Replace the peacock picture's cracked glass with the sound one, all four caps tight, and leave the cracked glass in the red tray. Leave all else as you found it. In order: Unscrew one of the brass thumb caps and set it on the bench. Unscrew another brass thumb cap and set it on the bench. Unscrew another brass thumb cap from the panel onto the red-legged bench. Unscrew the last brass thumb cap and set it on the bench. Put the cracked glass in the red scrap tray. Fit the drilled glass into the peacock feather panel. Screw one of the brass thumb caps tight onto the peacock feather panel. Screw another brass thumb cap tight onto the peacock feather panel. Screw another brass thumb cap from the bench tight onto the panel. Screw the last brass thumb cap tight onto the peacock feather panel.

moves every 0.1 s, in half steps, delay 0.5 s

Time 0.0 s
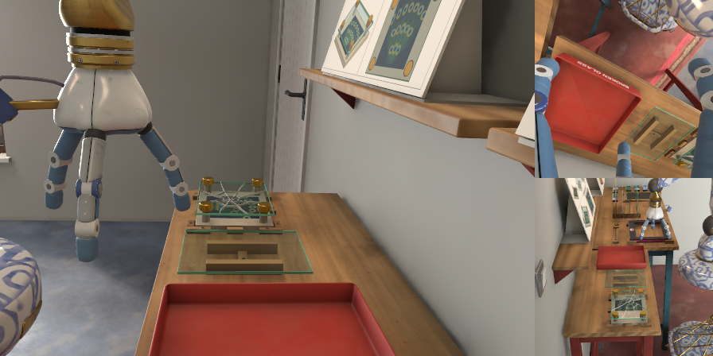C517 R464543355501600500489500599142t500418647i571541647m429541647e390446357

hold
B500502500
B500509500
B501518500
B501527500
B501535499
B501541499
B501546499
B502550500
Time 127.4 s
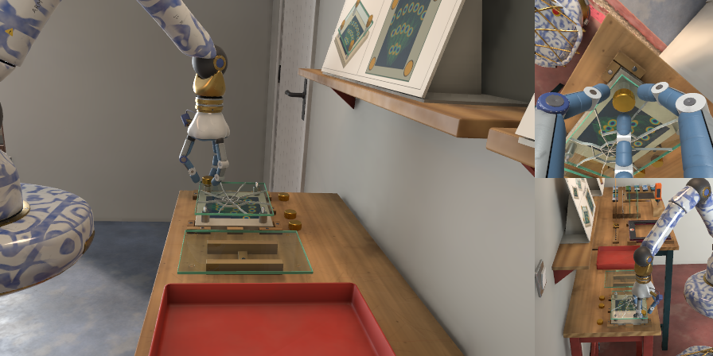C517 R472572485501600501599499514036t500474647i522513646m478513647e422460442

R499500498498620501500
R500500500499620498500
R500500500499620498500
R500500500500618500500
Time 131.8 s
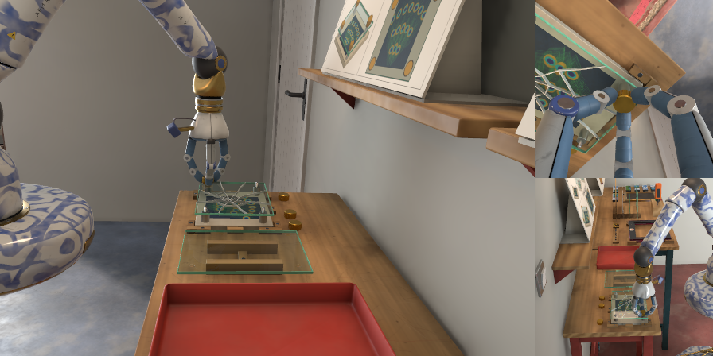C517 R472572485501600500475500597018t500483647i515509646m485508646e427461436

R500500500500382500500
R500500500500382500500
R499500498500380500500e530520466
R499500498500388500500e543532452
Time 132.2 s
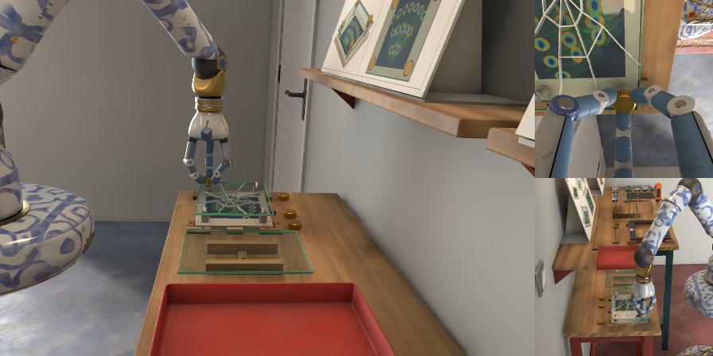C517 R472572485501600500405501533018t500483647i515509646m485508646e431462432

R500500500500428500500
hold
hold
Rt500512494i487491492m514493493
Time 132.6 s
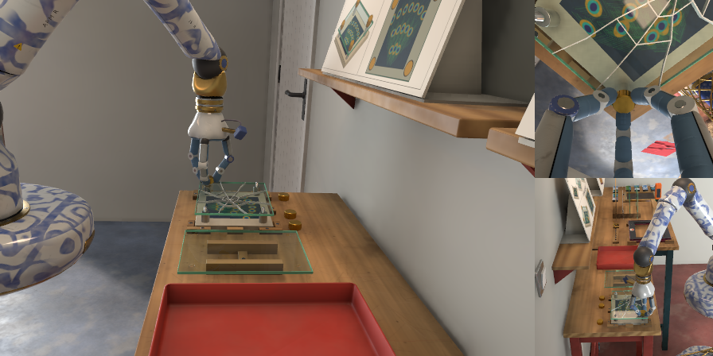C517 R472572485501600500409501459018t500483647i515509646m485508646e436465427

Rt500509496i490493495m510495495
R499498498t500503499i497498499m504498499e508504490
Rt500499500i500501500m500499500e511508488
Rt500499500i501501500m499500500
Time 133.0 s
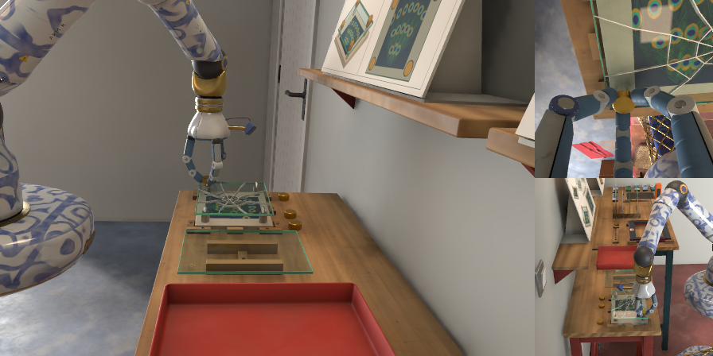C517 R472572485501600500452500412018t500483647i514509646m484508646e441469420

R500498500500506500500t500499499i501501499m499501499e504506492
R500498500500528500500t500499499i502501499m498501499
R500498500500554500500t500495500i505503500m495503500
R498498501500584500500t500493500
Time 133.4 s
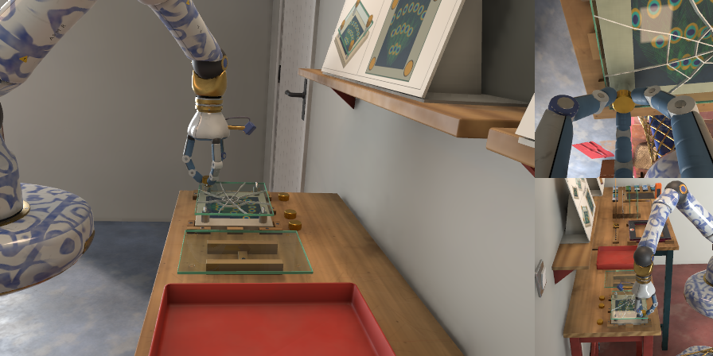C517 R472572485501600500452500412020t500482647i515509646m484509647e442469420

R500500500500608500500t500495500i504502501
R500500500500616500500t500498500e469474533
R500498500500618500500m500501500
R500498500500620500500i501500500
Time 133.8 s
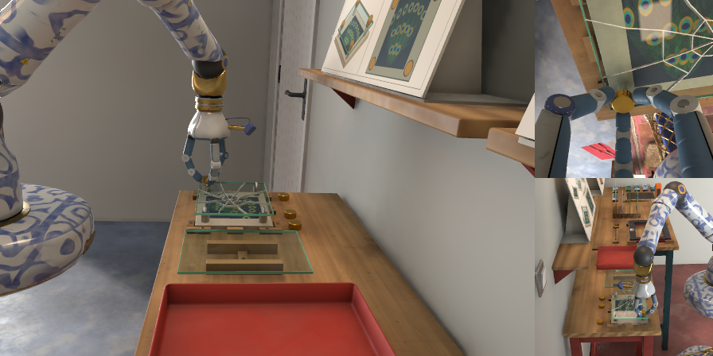C517 R472571484501600500440500420025t500480646i517510646m481510646e443470419

R500500500500620500500
R500500500499620498500
R500498500499620498500
R500498500500620500500
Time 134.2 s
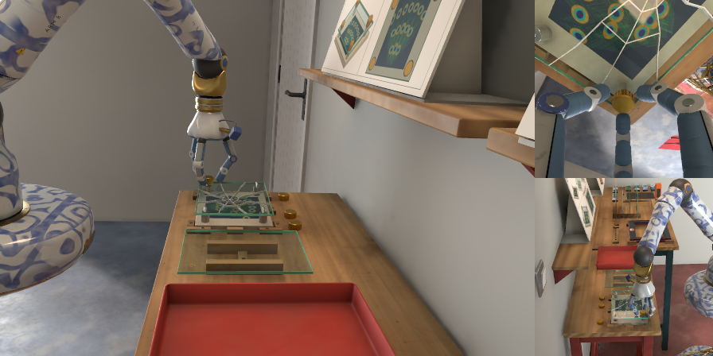C517 R472571485500600500401501485035t500474647i521513647m478512647e438466424

R500500500500618500500
R500500500500618500500
R500498500500620500500
R500498500500620500500
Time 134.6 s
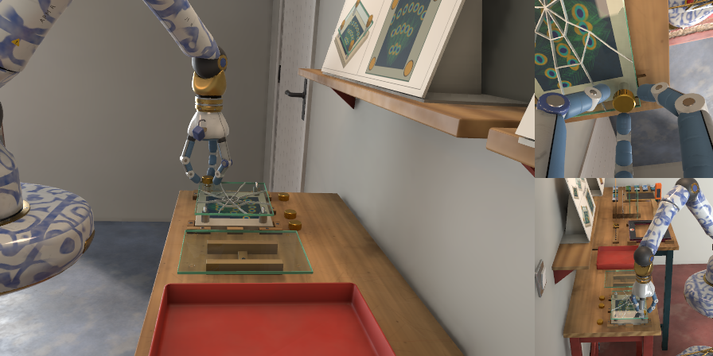C517 R472571485501600500425501566035t500474647i522513647m478512647e432463430

R500500500500620500500
R502500499500618500500
R501500497500618500500
R499500498500620500500
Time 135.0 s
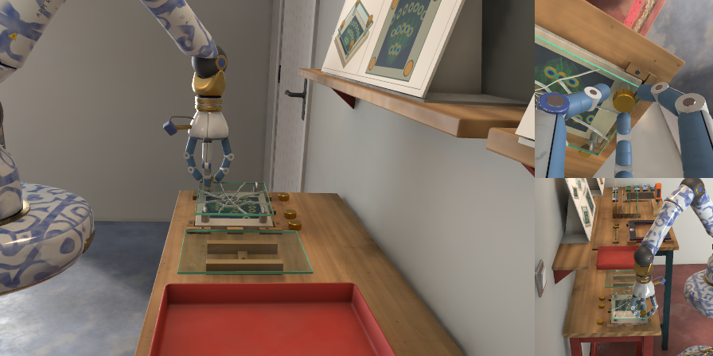C517 R472571485501600500503500600035t500474647i522513647m478513647e428461435

R498500501500618500500
R500500500500618500500
R502500499500620500500
R500498500500620500500
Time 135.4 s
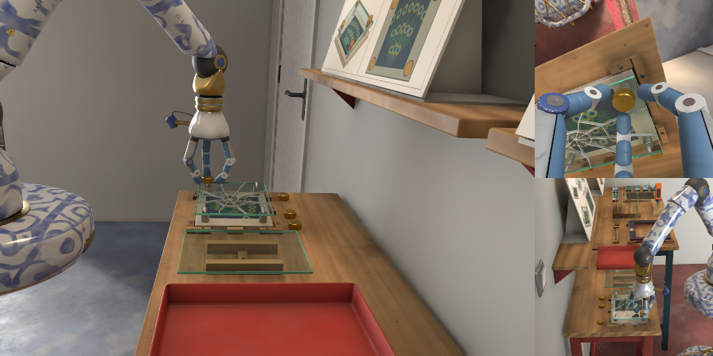C517 R472571485501600500579499562035t500474647i522513647m478513647e424460439

R500498500500620500500
R500500500500618500500
R499500498500620500500
R499500498499618498500
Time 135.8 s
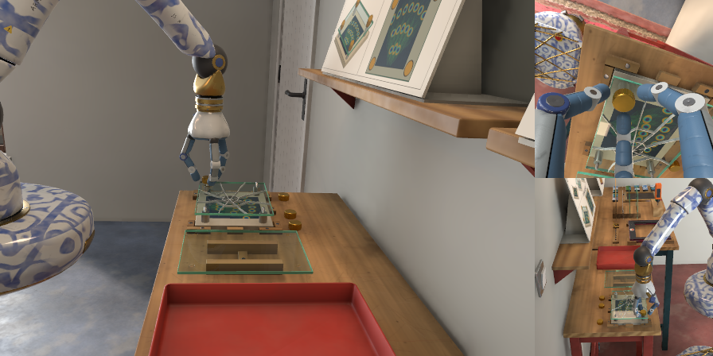C517 R472571485501600500598500480035t500474647i522513647m478513647e421460444

R500500500497618499500
R500500500500618500500
R500500500500620500500
R500500500500620500500
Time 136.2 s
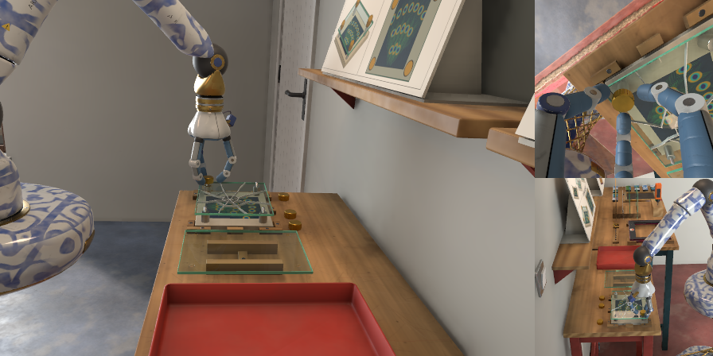C517 R472571485500600501546500411035t500474647i522513647m478513647e417460448

R500500500500610500500e478510532
R500498500500570500500
hold
R500500500500504500500
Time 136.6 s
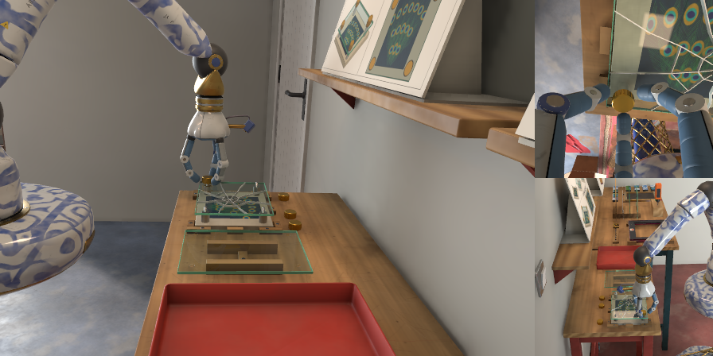C517 R472571485501600500462501408035t500474647i522513647m478513647e414460453

hold
hold
Rt500503500i498498500m503499500
Rt500505500i496497500m505497500e494504509
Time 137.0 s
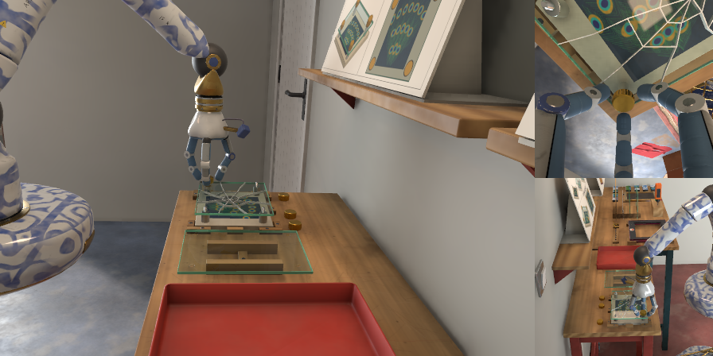C517 R471571485500600501414501449035t500474647i522513647m478513647e410462458

R500500500500498500500t500505500
Rt500505500i495498500m505497500e493506512
R502500499500498500500t500505500i495498500m505497500
R502500499499494498500t500505500i495498500m505497500e493506512
R500502500499472498500t500501500i498499500m501500499e496504508
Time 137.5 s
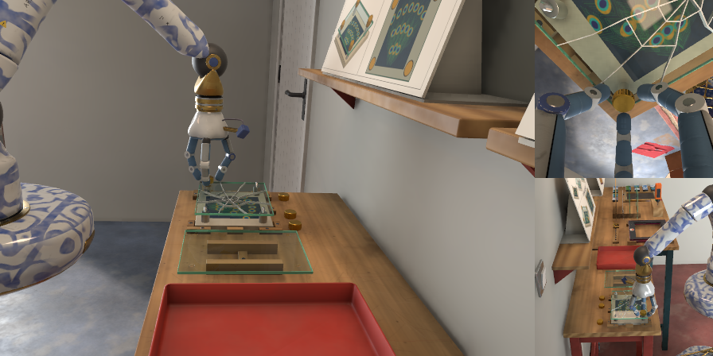C517 R471571485500600501414501449035t500474647i522513647m478513647e410462458

R500502500500446500500t500506497i493495496m510495495
R499502498500416500500t500512494i485490491m517491490
R501500497500394500500t500517491i480487487m522488487
R500498500500384500500i481488488
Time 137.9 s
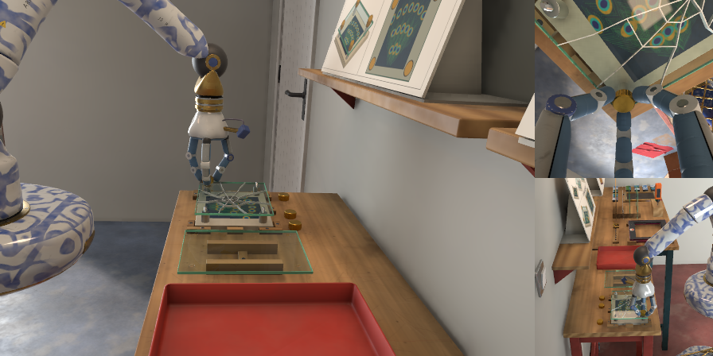C517 R472571485500600501415501448022t500481647i517510647m483510647e409463460

R500498500500382500500
R500498500500380500500
R502498499500382500500
R501498497500380500500
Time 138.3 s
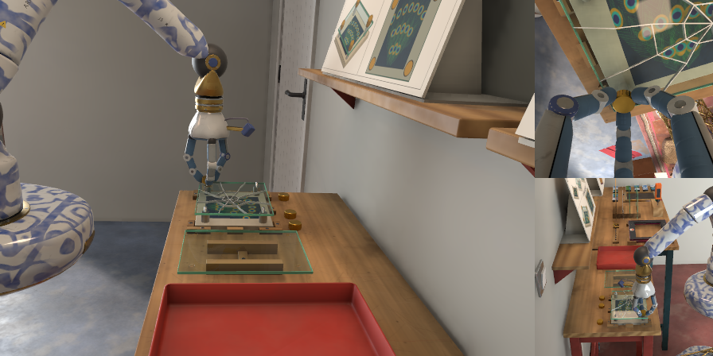C517 R472572485501600500440501420019t500482647i515509646m484509647e409463459

R501498497500380500500
R501498497500380500500
R500498500501382502500
R500500500501382502500
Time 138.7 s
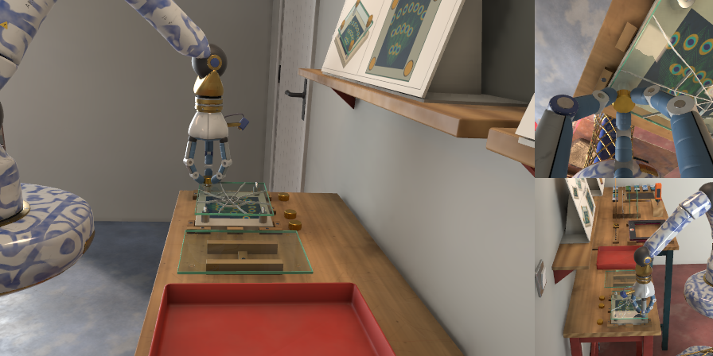C517 R472572485501600500521500402018t500483646i515508646m485508646e413461454

R501500497500382500500
R499498498500380500500
R502498499500380500500
R502500499500380500500
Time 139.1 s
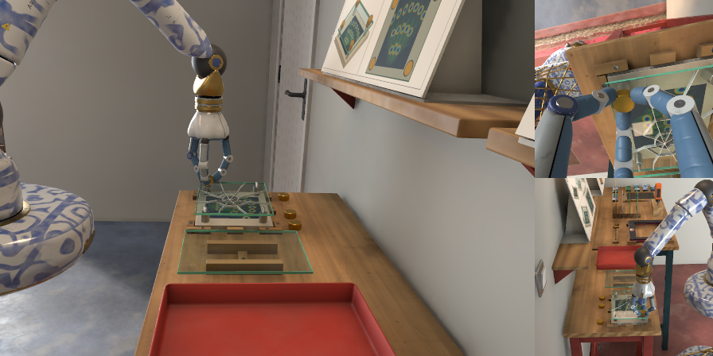C517 R472571485501600500588499453018t500483646i515508646m485508646e416460449

R499500498500382500500
R499498498500382500500
R500498500500382500500
R500500500500380500500e513502487
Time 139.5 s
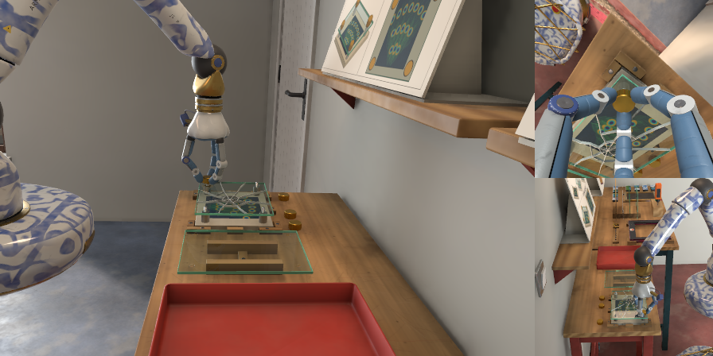C517 R472571485501600500596499527018t500483646i515508646m485509646e420460444

R500500500500380500500
R500500500500380500500i480490488m519488488
R499500498500380500500
R499500498500382500500
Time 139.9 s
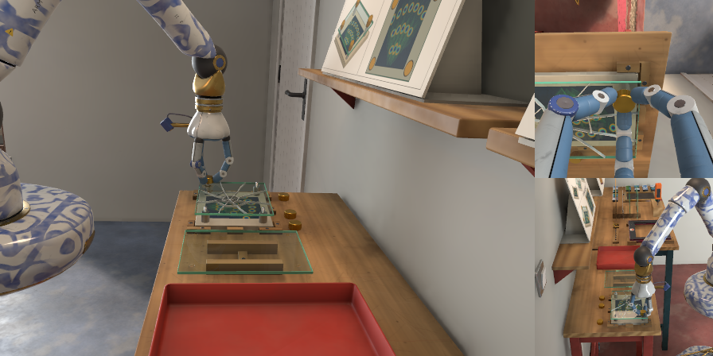C517 R472571485501600501531499595018t500483646i515508646m485509646e423460440

R500498500500382500500
R500498500500382500500
R500500500500382500500
R500500500500380500500
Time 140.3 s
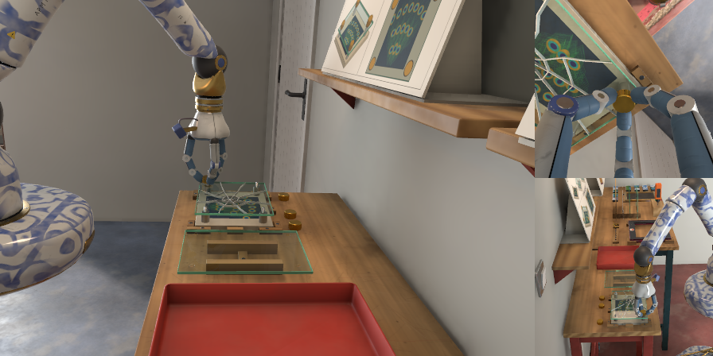C517 R472571485501600500457500590018t500483646i515508646m485509646e427461436

R500500500500380500500
R499500498500382500500e530518466
R500498500500390500500e543530452
R500496500501430502500e537528458
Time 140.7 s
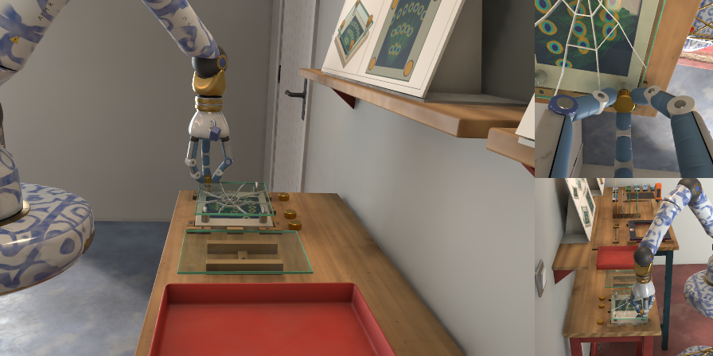C517 R472571485501600500401501514018t500483646i514509646m485508646e431462431

R500494500501472502500e519514475
R500490500t500513494i484491491m517490491e509506484
R500490500500498500500t500511495i487492493m514492493e507504488
R500494500e503502493
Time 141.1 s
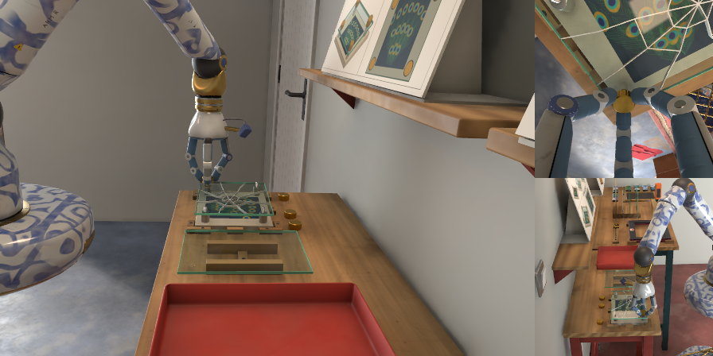C517 R472571485501600500426501433018t500483646i515509646m485508646e436465426

Re501500497
R499498498
hold
R502496499500508500500
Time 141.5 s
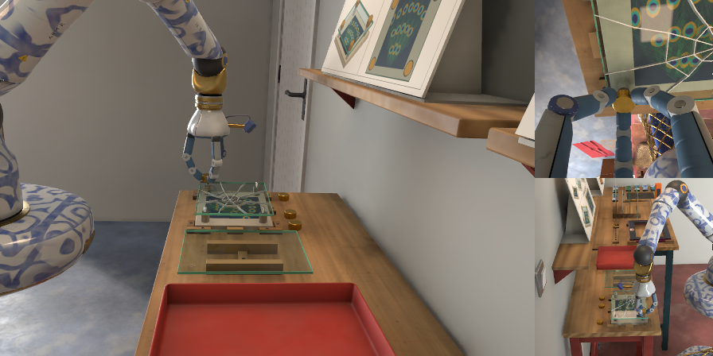C517 R472570485501600500452500413018t500483646i515509646m485509646e442469419

R518482498501542497500e503502493
R536470496501580497500
R554478491502602496500i485492492m515491492
R563492490502610496500t500514493i483491490m517489490
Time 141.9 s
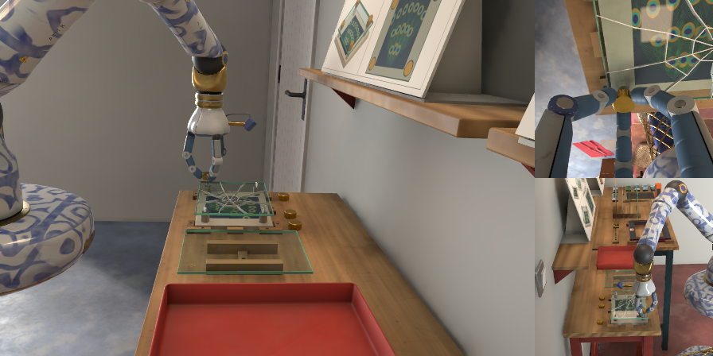C517 R472569485500600500452500412019t500483646i515509646m485509647e442469418

R569498488504612495500t500515493i481490489m519488489
R572498486504614495500t500516492i480489488m520488488
R570498487506614494500i481489488
R572500488507614496500
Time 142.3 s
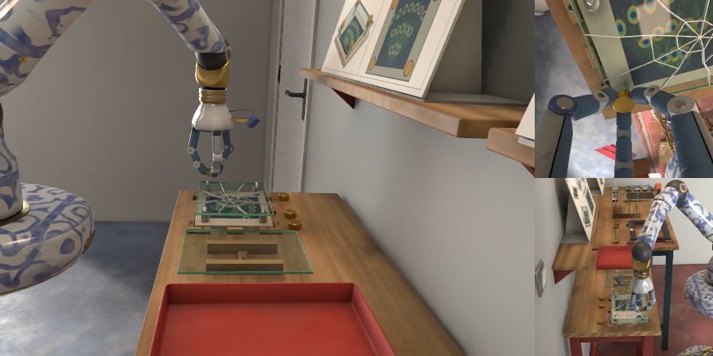C517 R475566484502600500428501430019t500483646i515509646m485509647e442469418

R570500490508614494500
R569500488508614494500
R569500488509612496500
R567506489509612496500
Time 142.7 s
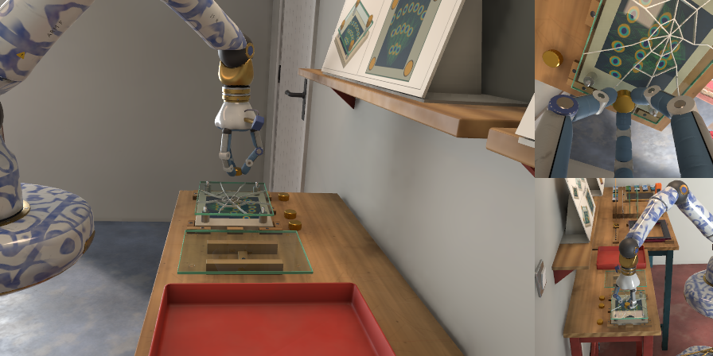C517 R488565482504600501400504494018t500483646i515509646m485509647e441469422

R552528492511614498500
R533548495511610498500
R517560496509586499500
R503560498506556498500
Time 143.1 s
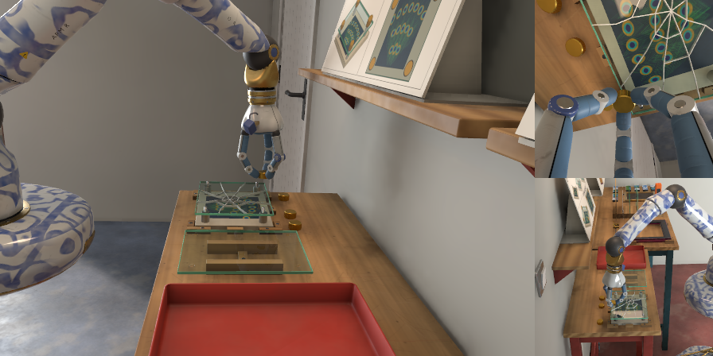C517 R505565478509600501437505578018t500483646i515509646m485509647e443472428

R499546498503528501500
R499528498
R500512500t500513494i484491491m517490490
R498504501t500511495i487493493m514491492
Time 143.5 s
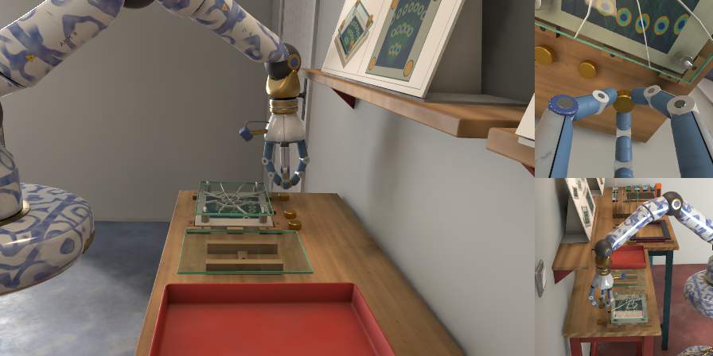C517 R516570477510599501514497599018t500483646i515509646m485509647e447477434

R498500501501500497500
hold
R500498500500500500500
hold
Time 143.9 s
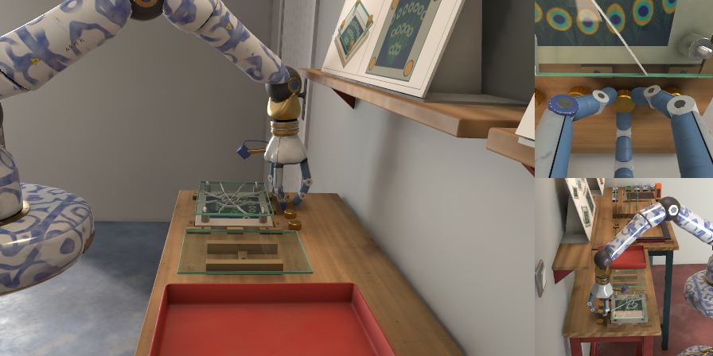C517 R517580476510599501540495592018t500483646i515509646m485509647e449481436

hold
Rt500508496i490494495m511494494
R500500500t500503499i496498499m504498499
Rt500499500i501500500m499500500
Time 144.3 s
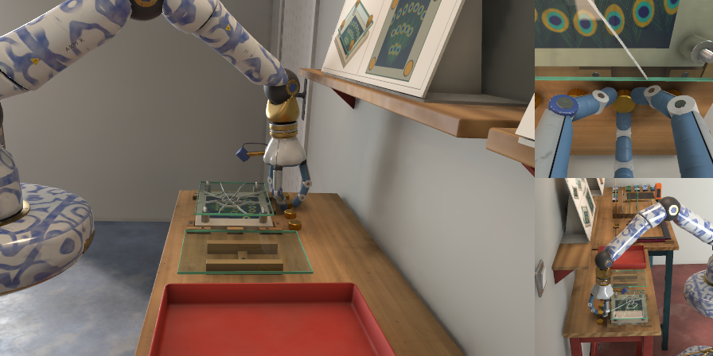C517 R517581476512599501540494592019t500483646i515509646m484509647e449481436

R500498500t500499500i501501500m499500500
R500486500t500498500i501501500m499501500
R500470500500504500500t500498500i502501500m498501500
R500450500503524501500t500494499i505503499m495503499
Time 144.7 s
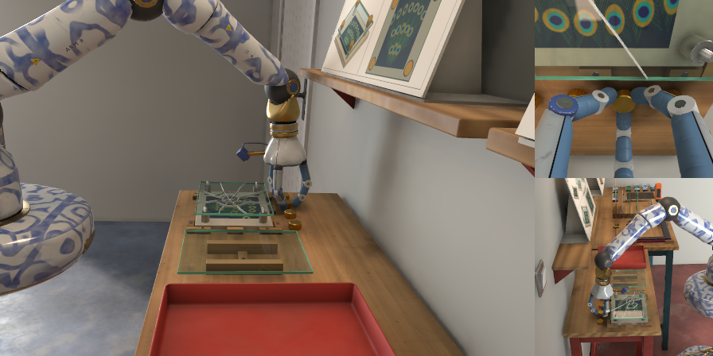C517 R517581476511599501540495592019t500483646i515509646m484509647e449481436

R496438498506548501500t500493500i506503500m494503499
R478440486504572502500i505503500
R458452470502588503500
R443474458501592504500m499501500
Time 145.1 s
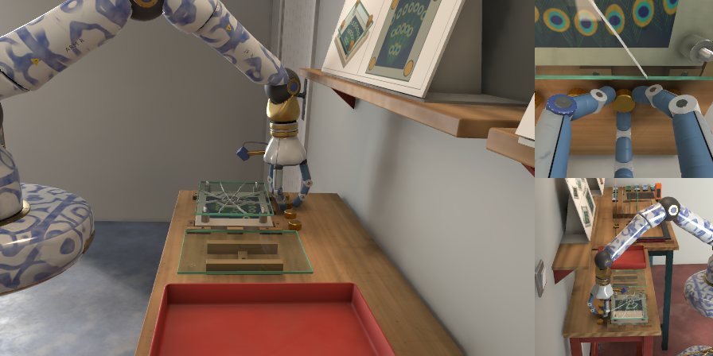C517 R517581476511599501540495592023t500481647i517510647m483510647e449480436

R436494454499594506500
R433504453496594505500
R432504452495592503500
R432504452496590501500
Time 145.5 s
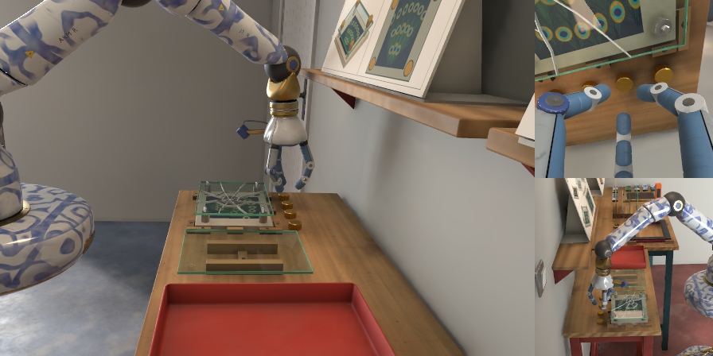C517 R515569475511599500567492574035t500474646i522513646m478513646e444474436

R440504456499582498500
R462502472499552498500
R485500488498520501500
hold
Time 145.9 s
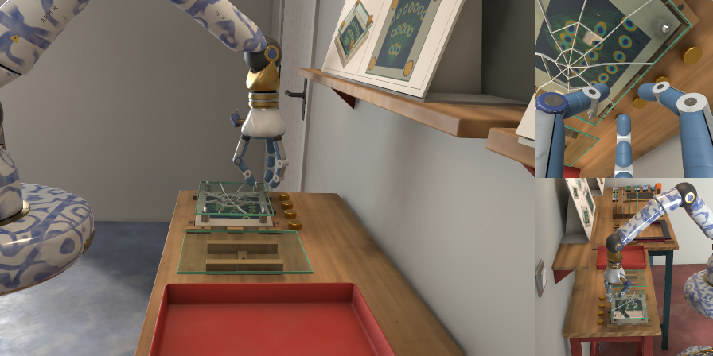C517 R502566466506600495599494515038t500473647i523513646m477513646e433465437

hold
R500500500500500500500t500499500i501500500
Rt500487503i511506503m489506503
Rt500459502i536520502m465521502
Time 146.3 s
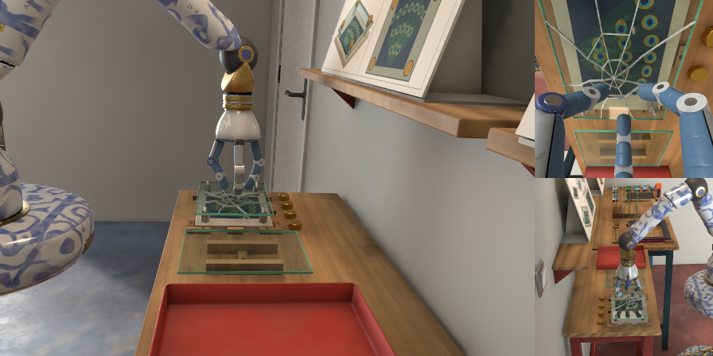C517 R489567458504600492592493461038t500473647i523513646m477513646e425460436

Rt500435491i558534491m442534491
Rt500434479i560535480m440535480
Rt500456478i542524478m458524478
Ri521512485m479512485
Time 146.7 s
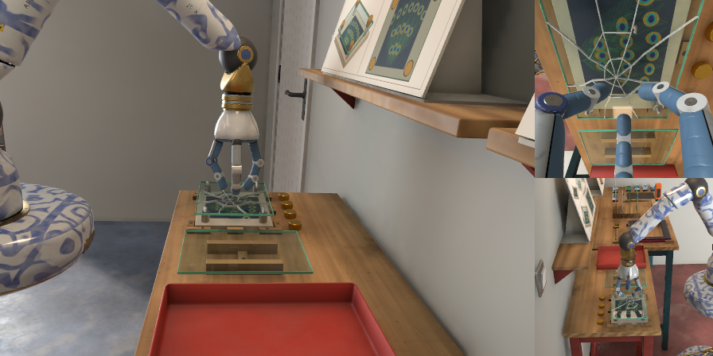C517 R489567457503600491591494460038t500473647i523514646m477513646e425460437

hold
hold
hold
R500528500t500503501i497498502m503498502
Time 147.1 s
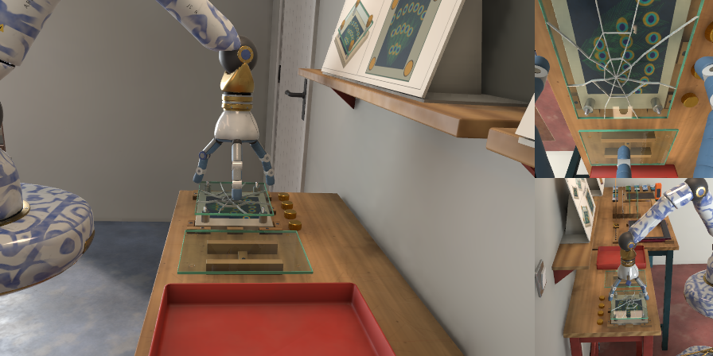C517 R489567457503600491591494460142t500411642i575543644m426543643e425460437

R500556500t500501501i498499502m502499502
R501562502t500505504i493496506m507496506
R500552500t500501501i499500501m501500501
R499530498t500506504i493496505m507496505
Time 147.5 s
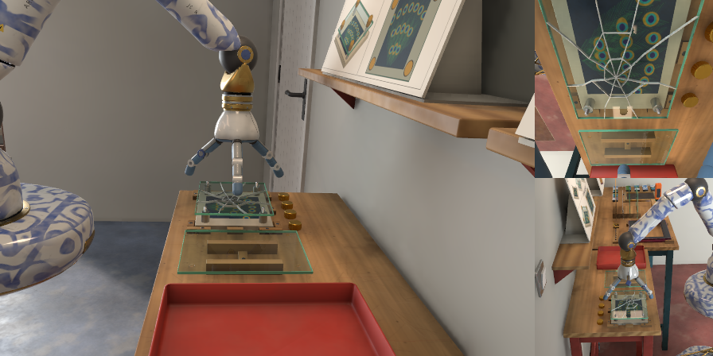C517 R489567457503600491591494460142t500391627i595555629m405555629e425460437

Rt500501501i500500499m499500499
R500500500t500504503i497498502m502498502
Rt500499500i502501498m497501498
Rt500502502i499499501m501500500
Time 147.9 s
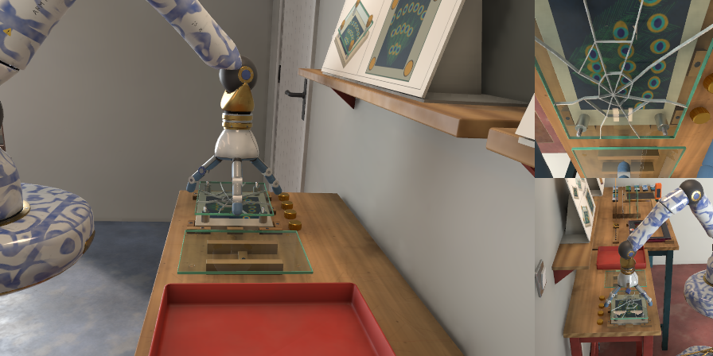C517 R489577458502600491591494460142t500394630i591553632m409553633e429463439

Rt500506506i494496505m506497504
R500498500500498500500t500512509i490494507m509495506
Rt500513509m508495506
R499500498500498500500t500499499i498499502m509495507
R496502498500496500500i499498501m510494508
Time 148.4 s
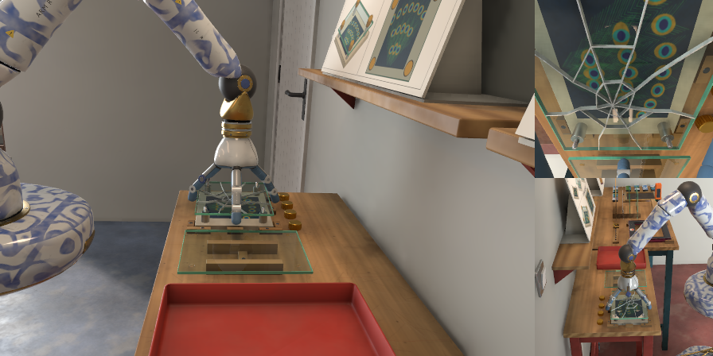C517 R489580458503600491591494460142t500397632i589551634m411551634e431464440

R495502496499496498500m510494506
R496500498499496498500t500519509i479487510m518489506
R496500498500496500500t500535513i458474513m539478506
Rt500547512i440464509m555469498
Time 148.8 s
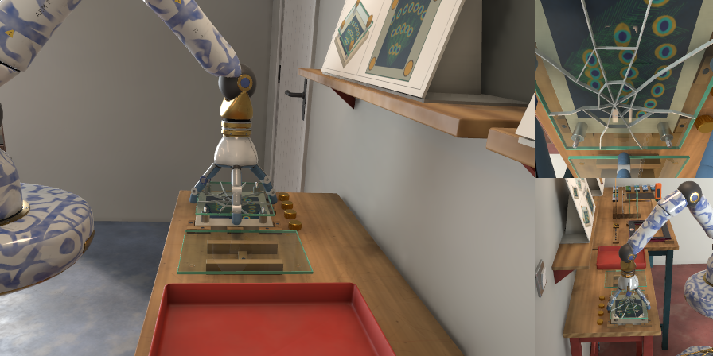C517 R489579458502600491592494461142t500404638i583550637m419547639e431464440

Ri444460507
Ri446458506
Rt500541509i450456507
Ri451456507m523487500
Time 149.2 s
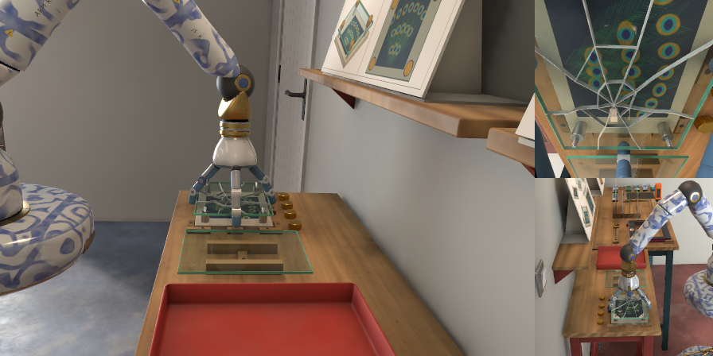C517 R489580457503600491593493463142t500403637i582549638m431540647e430464439

Ri470474511m501499499
Ri471474510
Rt500540509m505497500
Rt500537508i471468511m509494501
R502502496i470466512
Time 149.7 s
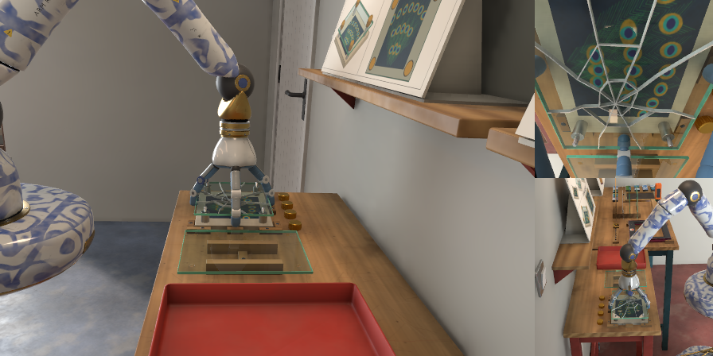C517 R489580457503600492593494464142t500409640i574552639m442534649e430464439

hold
hold
hold
hold
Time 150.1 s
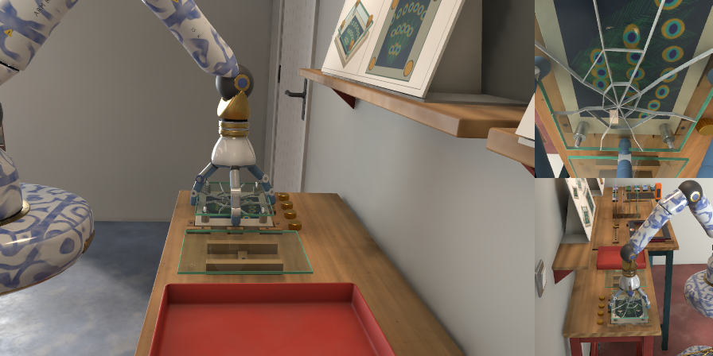C517 R488579458502600492593495464142t500413641i574557638m438538646e430464439

R502500496
R502498496499500498500
R502496496502500499500
R501494494
R501490494502502499500
R501488494
R502486496502500499500
R501484497
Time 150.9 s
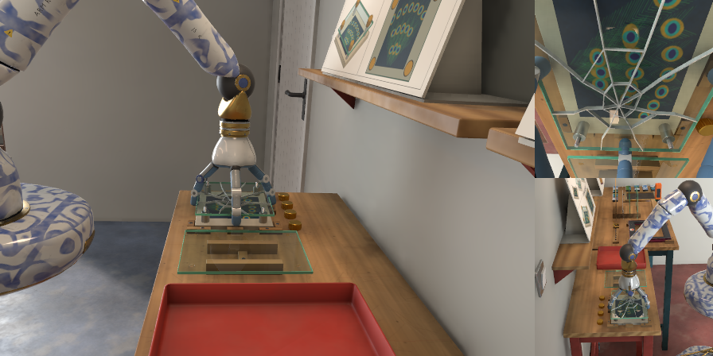C517 R488579458502600492593495464142t500413641i574557638m438538646e430464439

R499484496
R499482496
R501484497
R502484496
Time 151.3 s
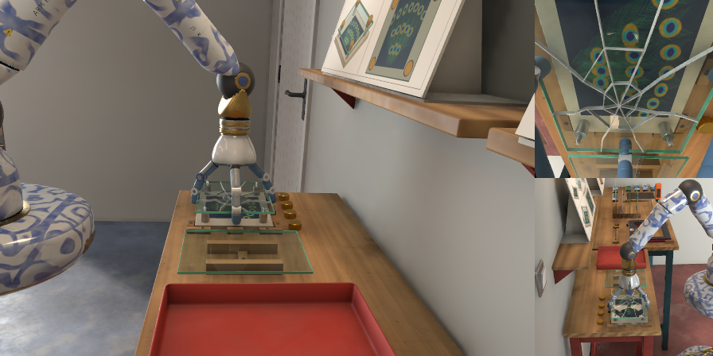C517 R488578458502600493593496464142t500413642i574557638m439538646e430463438

hold
R501492497
hold
R501498502503500501500
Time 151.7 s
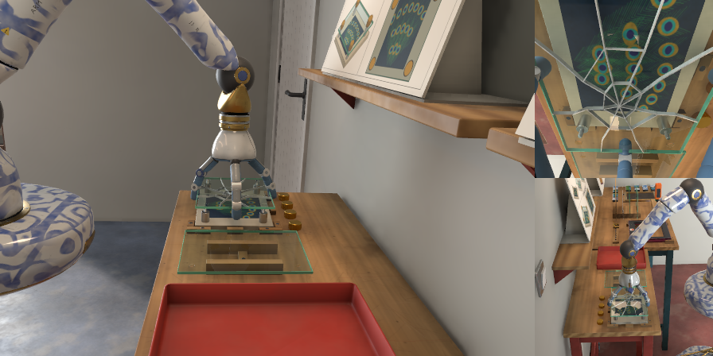C517 R488576457502600493593495464142t500413642i574557638m438538646e428462437

R501498502
hold
R499494496
R503482479
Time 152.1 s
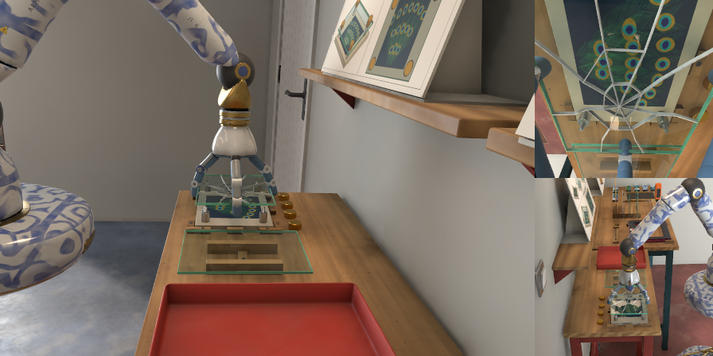C517 R488574457503600493593495464142t500413642i574557638m438538646e428461437

R510468457500496500500
R517458431501480502500
R522458413503462501500
R523474398503452501500
